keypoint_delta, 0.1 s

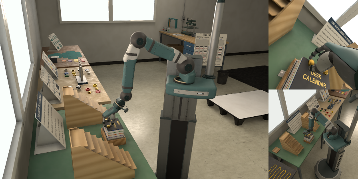R -149 789 1269, 0 100 0, -99 0 -15, 10, tips 7 30 124, 24 65 126, 6 45 70. Base. Camera 1750, 1 38 92, 100 -2 0

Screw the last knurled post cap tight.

R500500500495500500504500501t495501500i504500500m500500499 B500500500
